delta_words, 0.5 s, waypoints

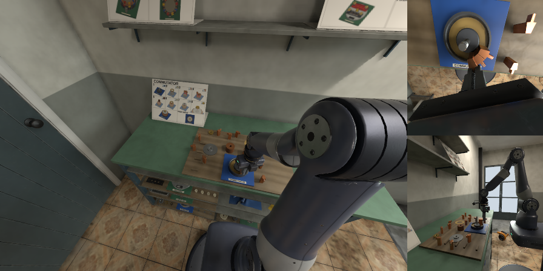R 202 601 335, 0 100 0, 99 0 16, 5. Base. Camera 690, 0 72 70, 100 0 0

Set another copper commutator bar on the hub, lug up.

R down 9 cw 1 open 15
